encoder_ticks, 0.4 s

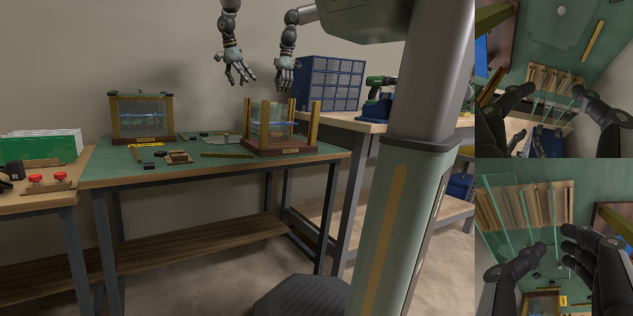R joints 108 49 -117 97 -70 12 -26, 553 -299 1027, 3 9 -100, -96 29 0, 17, tips 0 -18 145, 23 17 147, 0 16 146, -23 17 146. L joints 104 1 -116 64 -57 31 -22, 620 -67 1047, -3 -26 -97, 100 -4 -2, 45, tips 0 32 145, 23 -102 129, 0 -31 146, -23 -99 132. Torso joints 825. Base. Camera -238 667 1027, 72 -63 -29, -65 -76 3
3274,2609,717,3153,1247,2185,1754,17,0,-18,145,23,17,147,0,16,146,-23,17,146,3227,2056,725,2773,1396,2400,1799,45,0,32,145,23,-102,129,0,-31,146,-23,-99,132,825,0,0,2048

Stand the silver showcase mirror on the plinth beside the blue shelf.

3213,2399,648,2780,1261,2297,1606,18,0,-19,145,23,17,147,0,17,147,-23,17,147,3345,2127,632,2855,1407,2567,1457,80,0,51,145,23,-102,129,0,-50,146,-23,-102,129,826,0,0,2048
